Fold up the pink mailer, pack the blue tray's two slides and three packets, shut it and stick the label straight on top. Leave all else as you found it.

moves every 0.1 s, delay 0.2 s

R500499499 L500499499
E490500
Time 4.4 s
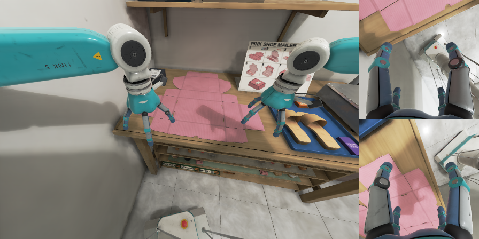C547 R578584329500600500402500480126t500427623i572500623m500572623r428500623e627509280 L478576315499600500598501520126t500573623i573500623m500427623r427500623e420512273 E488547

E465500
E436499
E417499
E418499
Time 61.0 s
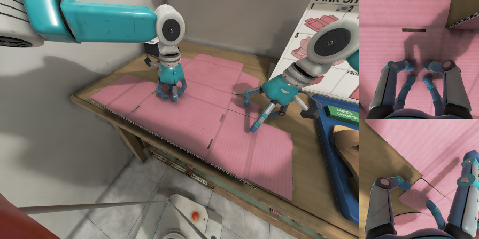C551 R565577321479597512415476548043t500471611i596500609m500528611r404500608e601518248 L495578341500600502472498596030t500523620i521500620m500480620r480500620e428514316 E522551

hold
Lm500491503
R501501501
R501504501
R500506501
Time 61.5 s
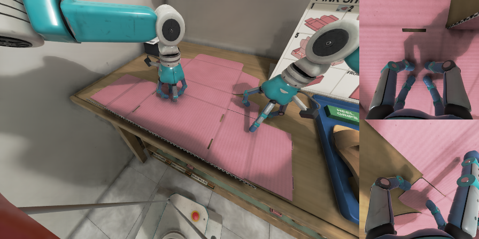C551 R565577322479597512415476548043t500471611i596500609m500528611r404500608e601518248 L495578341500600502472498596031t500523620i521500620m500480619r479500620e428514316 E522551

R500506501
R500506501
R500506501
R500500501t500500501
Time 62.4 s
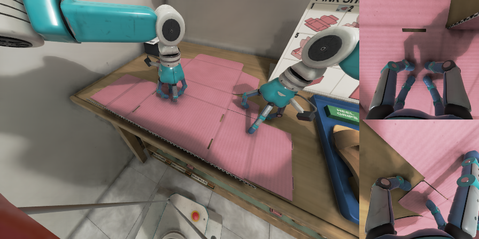C551 R565580322480597512415477548043t500472611i596500609m500528611r404500608e600518248 L495578341500600502472498596031t500523620i521500620m500479619r479500620e428514316 E522551

hold
R498500502
R497500503
R497500503
R497500503
R497501503
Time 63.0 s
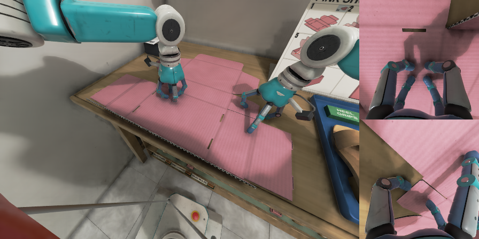C551 R564579322479597512415476548043t500472611i596500609m500528611r404500608e600518248 L495578341500600502472498596031t500523620i521500620m500479619r479500620e428514316 E522551

R497501504t500499500
R497500504
R497500504
hold
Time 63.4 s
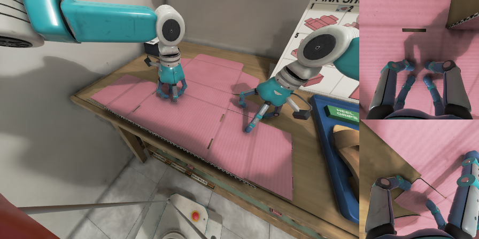C551 R563579323480597512415477548044t500470611i596500609m500528611r404500608e599518249 L495578342500600502472498596031t500524620i521500620m500479619r479500620e428514316 E522551

R498501503t500502500
Rt500503500
hold
Rt500504500
hold
Rt500505500
R497501504
R496501504
Rt500505500
hold
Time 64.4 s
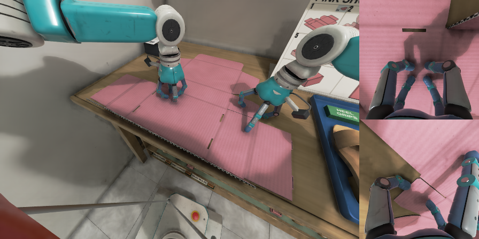C551 R563579323480597511416477548045t500470611i596500609m500528611r404500608e598518250 L495578342500600502472498596031t500524620i521500620m500479619r479500620e428514316 E522551

Rt500506500
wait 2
R497500504t500507499
R498498503501499502500
R499496502
R498494502502499504500
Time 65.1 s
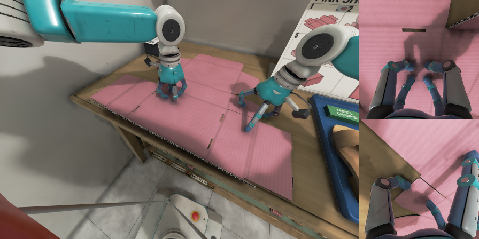C551 R563579323480597511415477548044t500470612i596500609m500528611r404500608e598518250 L495578342500600502472498596031t500524620i521500620m500479619r479500620e428514316 E522551

R497492503503499505500t500506498
R496492503503500505500
R495491504503500505500t500506497
R495489504503500506500
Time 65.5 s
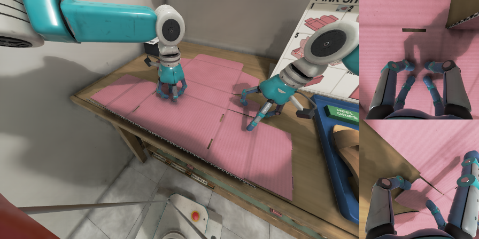C551 R563577323476596514416472547043t500471613i596500609m500528611r404500608e600518248 L495578341499600502472498596031t500524620i521500620m500479619r479500620e428514316 E522551

R495487504504499507500t500507496
R495486504504499508500
R494485504505500509500
R493485505505500508500
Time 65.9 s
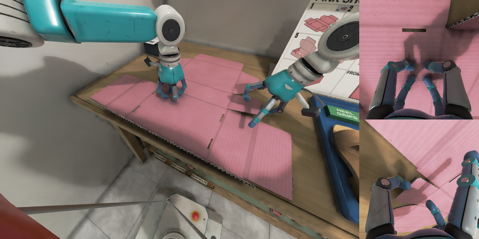C551 R563573323469593518419464546044t500471612i596500609m500528611r404500608e602519246 L495578342500600502472498596031t500524620i521500620m500479619r479500620e428514316 E522551

R493485505504499507500
R492484505503499506500t500504500
R493486505502500505500
Rt500501501
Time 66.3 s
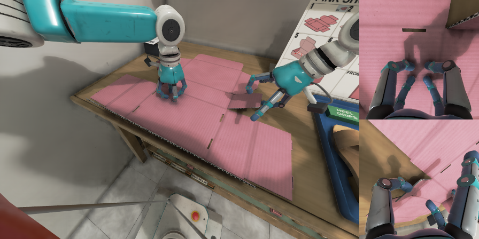C551 R561566324459588523423453543039t500475609i596500609m500528611r404500608e605519243 L495578342500600502472498596031t500523620i521500620m500479619r479500620e428514316 E522551

R498497502501500502500t500499501
Rt500496501
Rt500495501
R502500501499500499500
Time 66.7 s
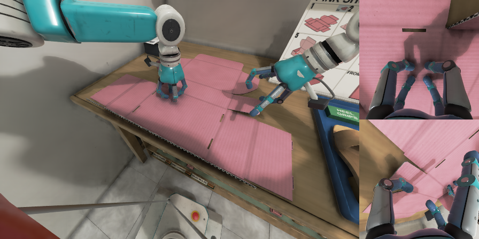C551 R559563325456586525425449542039t500476610i596500609m500528611r404500608e605519243 L495578341500600502472498596031t500523620i521500620m500479619r479500620e428514316 E522551

R505501500498500497500
R508505498497500494500
R511518496494500490500
R512530495493500488500
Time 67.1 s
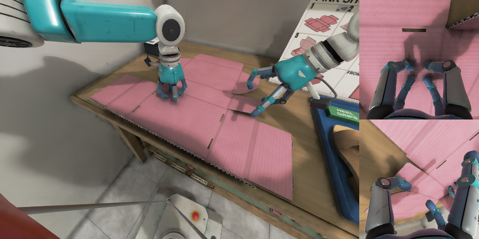C551 R561563324459588523423452543043t500472611i596500609m500528611r404500608e605519243 L495578341500600502472498596031t500523620i521500620m500479619r479500620e428514316 E522551

R508534497493500487500
R505531498493500488500
R502517500496500493500
R501505501
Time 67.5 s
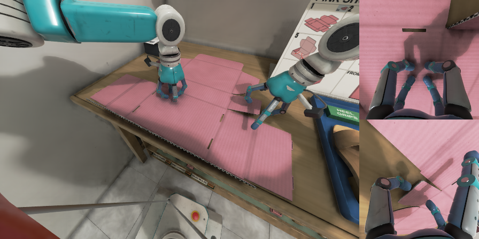C551 R565576322475596514417471547043t500472611i596500609m500528611r404500608e603519246 L495578341500600502472498596031t500523620i521500620m500479619r479500620e428514316 E522551

hold
hold
R496500504500500502500
R491500506501500503500
R489500508
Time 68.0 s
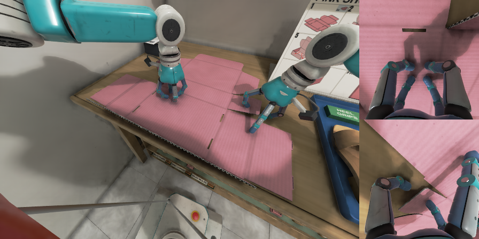C551 R565579322478597512416475547043t500472611i596500609m500528611r404500608e601519247 L495578341500600502472498596031t500523620i521500620m500479619r479500620e428514316 E522551

R489499507501500502500
R490490507504500507500
R491481506507500512500
R491475506507500513500
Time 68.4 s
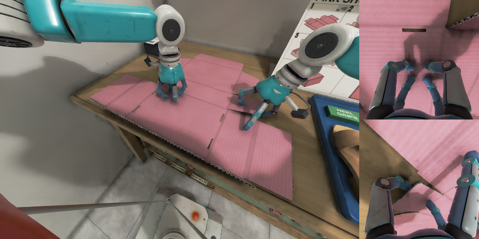C551 R561578324475596514416472547043t500472611i596500609m500528611r404500608e598519249 L495578341500600502472498596031t500523620i521500620m500479619r479500620e428514316 E522551

R490472507506500512500
R486474510504500508500
R483478511502500503500t500501500
R478482513502500498500
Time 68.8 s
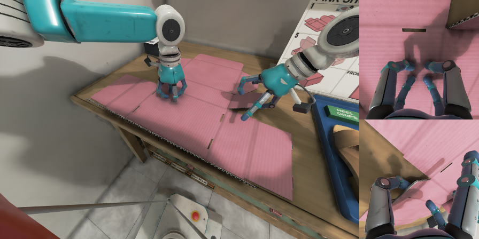C551 R556568327459588523423453543044t500471611i596500609m500528611r404500608e601520246 L495578341500600502472498596031t500523620i521500620m500479619r479500620e428514316 E522551

R476487514502500494500
R474492515502500493500
R474496516502500493500
R474501515503500494500
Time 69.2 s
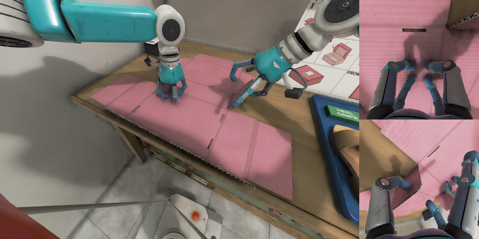C551 R547560331460588526423452542044t500471611i596500609m500528611r404500608e597517251 L495578341500600502472498596031t500523620i521500620m500479619r479500620e428514316 E522551

R474505515504501495500
R476509515503500498500
R478513514502500501500t500502499
R480517513502500501500
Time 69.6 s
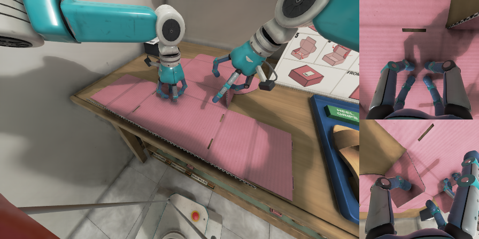C551 R536561338468590530419458540044t500471611i596500609m500528611r404500608e588515258 L495578341500600502472498596031t500523620i521500620m500479619r479500620e428514316 E522551

R482521511t500501500
R485524510
R490521507
R498494503498501496500
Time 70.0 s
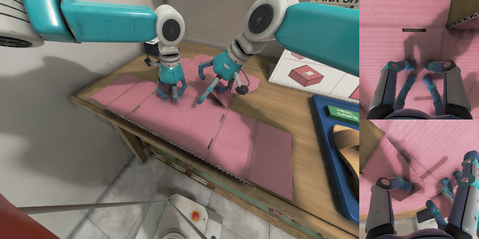C551 R527568343468589533419456538042t500473610i596500609m500528611r404500608e577515262 L495578341500600502472498596031t500523620i521500620m500479619r479500620e428514316 E522551

R505464499497501492500
R508450496497502490500t500499500
R510452493496503489500
R512462484495509491500
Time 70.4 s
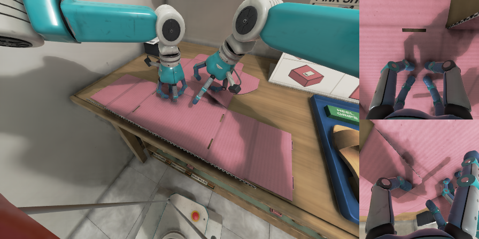C551 R526565344473591531417462540042t500473611i596500609m500528611r404500608e574512264 L495578341500600502472498596031t500523620i521500620m500479619r479500620e428514316 E522551

R515476473495516494500
R520490462495522496500
R522498457495525497500
R522501454495526498500
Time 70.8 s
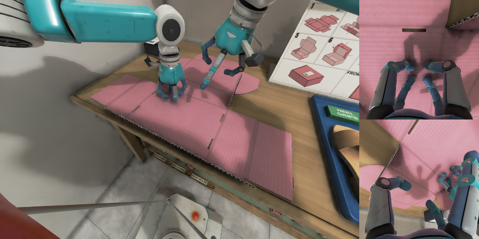C551 R531549336489595528419475553043t500472611i596500609m500528611r404500608e581508265 L495578341500600502472498596031t500523620i521500620m500479619r479500620e428514316 E522551

R522501454495526498500e520516480
R522502453495527498500e524507483
R522502454495527497500e528498487
R523502454495527497500e529492489
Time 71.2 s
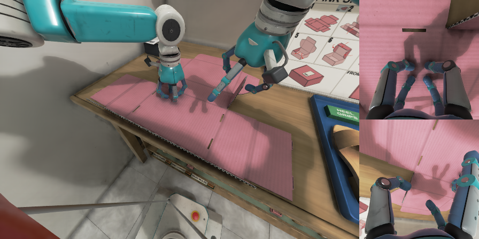C551 R541548316502597523444482581043t500472611i596500609m500528611r404500608e591515257 L495578341500600502472498596031t500523620i521500620m500479619r479500620e428514316 E522551

R523501454494527498500e529489489
R522501454494527498500e528487489
R522502453495527498500e528485488
R523502453495527498500e528484487
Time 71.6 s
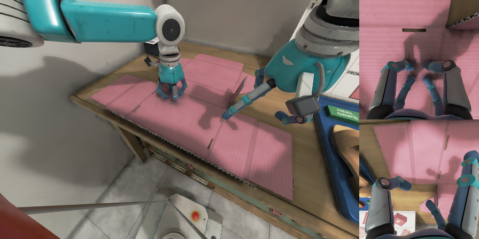C551 R550549296514598514480489597043t500472611i596500609m500528611r404500608e603513251 L495578341500600502472498596031t500523620i521500620m500479619r479500620e428514316 E522551

R523501454494527498500e527482487
R521502455494527498500e526480487
R518503456495526498500e524479487
R510509457496520498500e518482490
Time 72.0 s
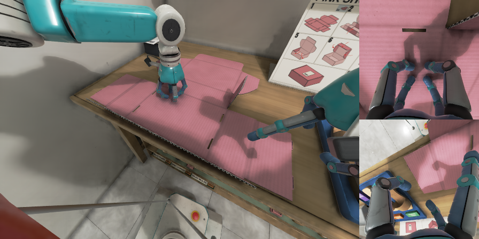C551 R560549275520598501519495598043t500472611i596500609m500528611r404500608e615506245 L495578341500600502472498596031t500524620i521500620m500479619r479500620e428514316 E522551

R501516459497513499500e510486496
R491523461498507500500e500495503
R485526466e492510504
R489517480
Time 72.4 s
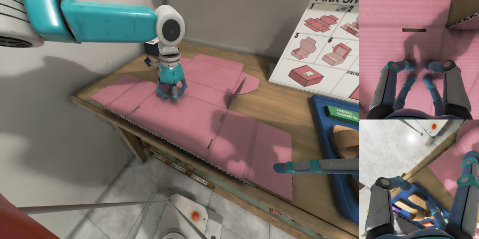C551 R565554255521597490547499588043t500472611i596500609m500528611r404500608e623498242 L495578341500600502472498596031t500523620i521500620m500479619r479500620e428514316 E522551

hold
R500500501
hold
R499501503
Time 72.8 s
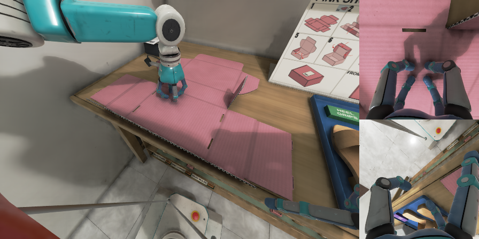C551 R560561245521597489549499587043t500472611i596500609m500528611r404500608e621502242 L495578341500600502472498596031t500523620i521500620m500479619r479500620e428514316 E522551

R493509507
R486519512
R484522515
R486521516
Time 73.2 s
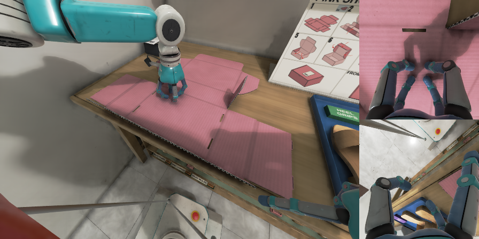C551 R558564247521597489549500587043t500472611i596500609m500528611r404500608e619503243 L495578341500600502472498596031t500524620i521500620m500479619r479500620e428514316 E522551

R495515519500500500500
R504508523
R509499525
R511493526i501500499
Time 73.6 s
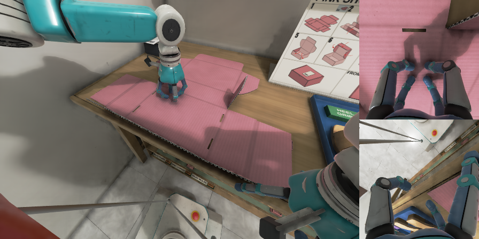C551 R554572254521597488549500587043t500472611i596500609m500528611r404500608e613508246 L495578341500600502472498596031t500523620i521500620m500479619r479500620e428514316 E522551

R508490529
R504490532
R497489535
R490489535e485490520
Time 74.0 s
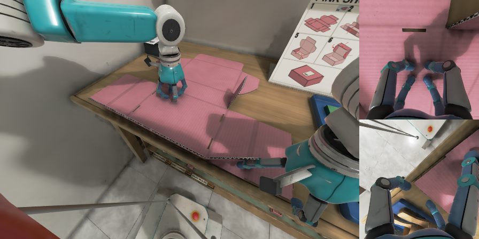C551 R558569265521597489549499587043t500472611i596500609m500528611r404500608e614504248 L495578341500600502472498596031t500524620i521500620m500479619r479500620e428514316 E522551

R483490531
R476492528
R471495523i501500499
R467498517
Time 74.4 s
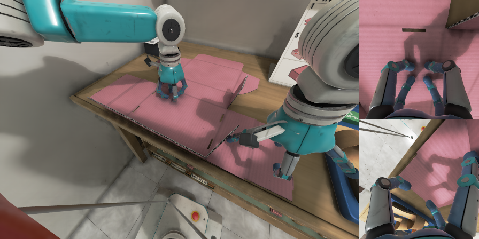C551 R552565279521597489549500587043t500472611i595500609m500528611r404500608e608500256 L495578341500600502472498596031t500523620i521500620m500479619r479500620e428514316 E522551

R466501511i501500499
R466504505i503500498
R468506499
R473504495
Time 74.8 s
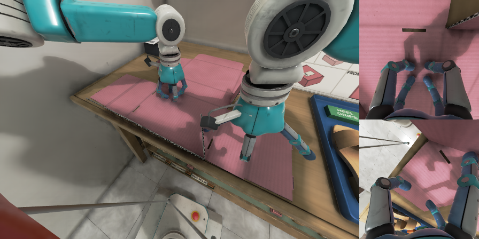C551 R538565285521597488549500587043t500472611i594500610m500528611r404500608e595501264 L495578341500600502472498596031t500523620i521500620m500479619r479500620e428514316 E522551

R490485498
R508464503e512473509
R518454505i501500499e520457511
R519457504500498500500e520453509
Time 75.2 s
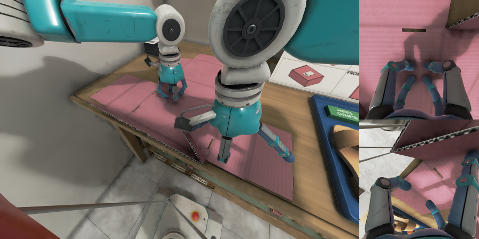C551 R530561284521597489549500587043t500472611i597500608m500528611r404500608e586503266 L495578341500600502472498596031t500523620i521500620m500479619r479500620e428514316 E522551

R517472501501489502500i499500500e520466502
R514488498502478504500i499500501e522483495
R513498497502472506500e522493491
R513502497503469507500e524495488
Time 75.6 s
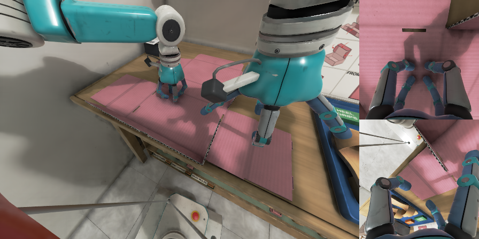C551 R538547284520598493539499592043t500472611i596500608m500528611r404500608e595486269 L495578341500600502472498596031t500523620i521500620m500479619r479500620e428514316 E522551

R513504496503469507500e526498485
R514504496503469507500e526502482
R514505496503469507500e528503479
R514505496504469506500
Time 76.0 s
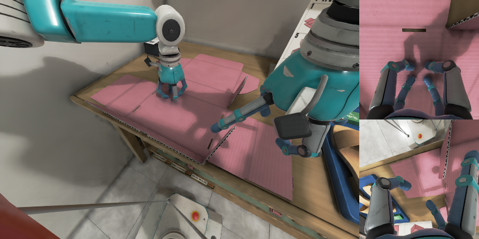C551 R543547282511599505494496600043t500472611i596500608m500528611r404500608e605483265 L495578341500600502472498596031t500523620i521500620m500479619r479500620e428514316 E522551

R514505496504468506500
R513506497503469507500
R513507497503469507500
R513507497503469507500
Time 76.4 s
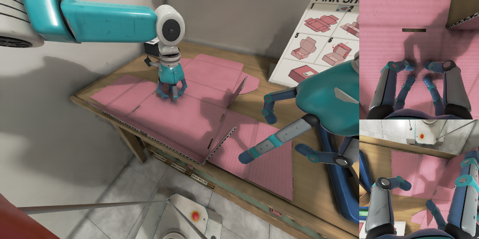C551 R548550281497599513450487586043t500472611i596500609m500528611r404500608e617483255 L495578341500600502472498596031t500523620i521500620m500479619r479500620e428514316 E522551

R514509498503470506500
R516513497503474505500
R522522496502484504500
R528532496
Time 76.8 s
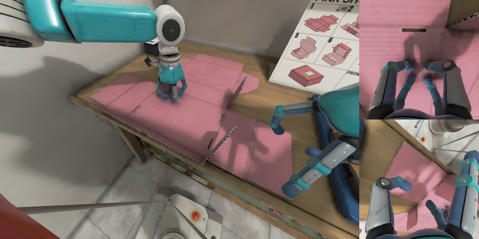C551 R554554279482597513420478555043t500472611i596500609m500528611r404500608e626481245 L495578341500600502472498596031t500523620i521500620m500479619r479500620e428514316 E522551

R530539496e508512481
R527539497
R517525499
hold
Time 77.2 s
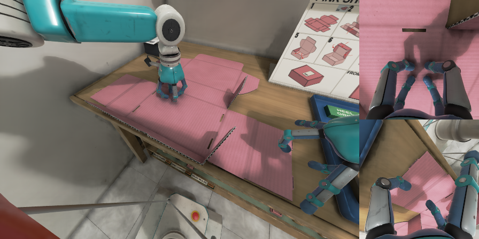C551 R565568277478597512416475547043t500472611i596500609m500528611r404500608e632484236 L495578341500600502472498596031t500523620i521500620m500479619r479500620e428513316 E522551

hold
hold
hold
hold
